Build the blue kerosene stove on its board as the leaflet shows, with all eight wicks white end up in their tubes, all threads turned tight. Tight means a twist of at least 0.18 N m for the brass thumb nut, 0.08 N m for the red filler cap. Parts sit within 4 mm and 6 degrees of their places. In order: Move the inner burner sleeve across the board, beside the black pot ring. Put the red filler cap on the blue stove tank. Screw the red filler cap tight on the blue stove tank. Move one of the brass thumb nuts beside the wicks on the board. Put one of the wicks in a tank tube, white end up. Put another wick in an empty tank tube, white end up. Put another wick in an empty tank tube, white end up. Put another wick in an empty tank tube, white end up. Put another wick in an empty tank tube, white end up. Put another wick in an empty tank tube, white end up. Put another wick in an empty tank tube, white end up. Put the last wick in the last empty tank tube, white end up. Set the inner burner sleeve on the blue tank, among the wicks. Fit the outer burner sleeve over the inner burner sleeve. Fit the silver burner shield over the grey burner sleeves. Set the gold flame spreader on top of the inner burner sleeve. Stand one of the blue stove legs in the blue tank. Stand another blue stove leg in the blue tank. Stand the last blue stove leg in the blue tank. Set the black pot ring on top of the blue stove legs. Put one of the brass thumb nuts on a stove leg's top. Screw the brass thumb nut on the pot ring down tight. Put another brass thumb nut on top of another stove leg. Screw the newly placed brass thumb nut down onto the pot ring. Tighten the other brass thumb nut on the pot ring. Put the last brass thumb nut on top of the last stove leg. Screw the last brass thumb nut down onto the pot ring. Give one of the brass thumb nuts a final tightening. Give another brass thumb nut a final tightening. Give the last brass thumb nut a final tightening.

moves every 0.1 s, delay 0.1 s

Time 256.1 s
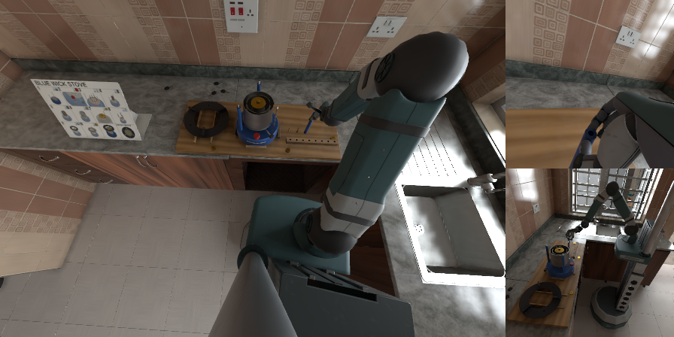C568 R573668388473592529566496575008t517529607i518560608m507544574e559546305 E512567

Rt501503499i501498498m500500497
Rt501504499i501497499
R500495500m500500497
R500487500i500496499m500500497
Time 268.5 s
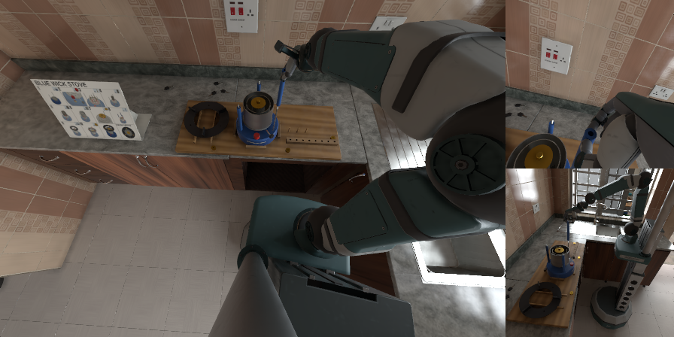C568 R525605380463591520538495593005t517532607i518559608m507545564e544528260 E512567

R499507500
R499509500
R500508500500500500500
R500509500
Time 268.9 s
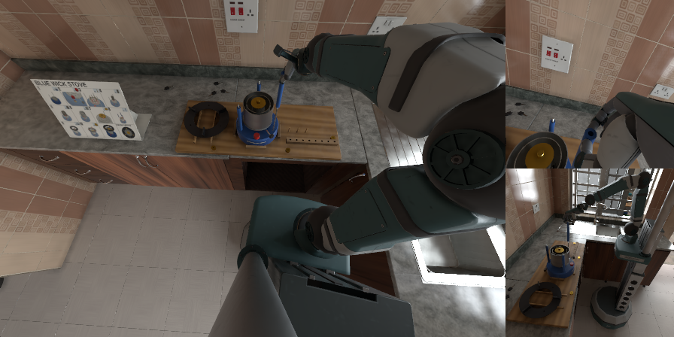C568 R524608380463591520538496593005t517532607i518559608m507545564e544528262 E512567

R500509500
R500506500
hold
hold
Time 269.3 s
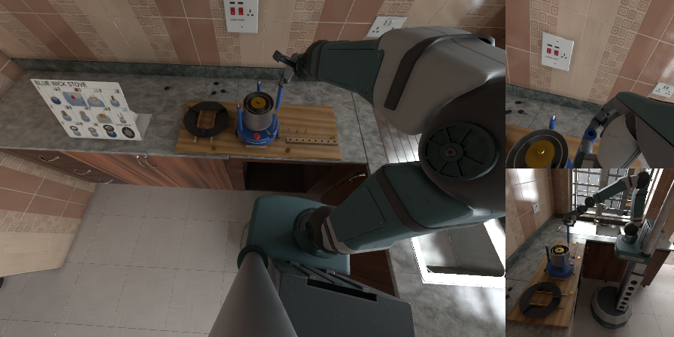C568 R524611380463591519538496593005t517532607i518559608m507545564e544528263 E512567

hold
R500509500
R500520500
R501531500
R501538500
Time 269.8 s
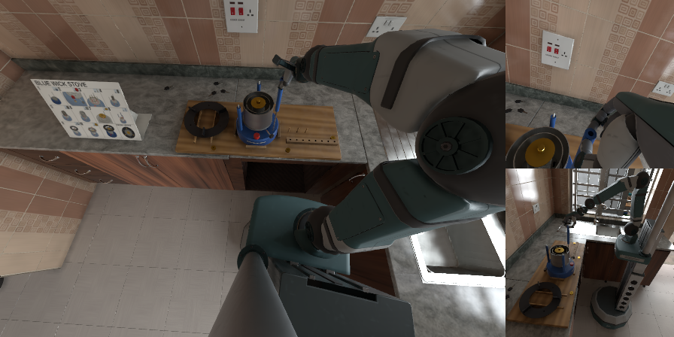C568 R524615381463591519537496593005t517532607i518559608m507545564e544528265 E512567

R501541500
R500541500t501502499
R501542500
R501541500
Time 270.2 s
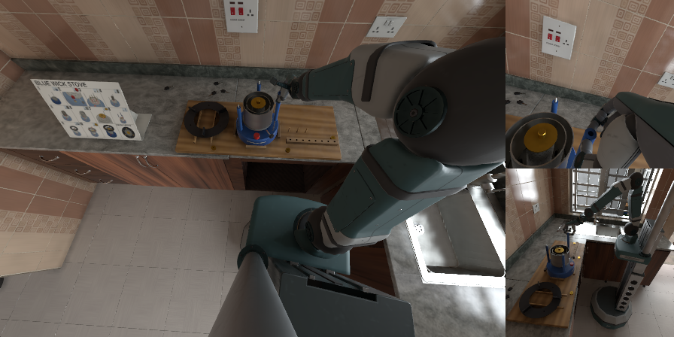C568 R524631380463591519538496593005t517532607i518559608m507545564e543530275 E512567

R501537500
R501530500
R501522499
R501514499
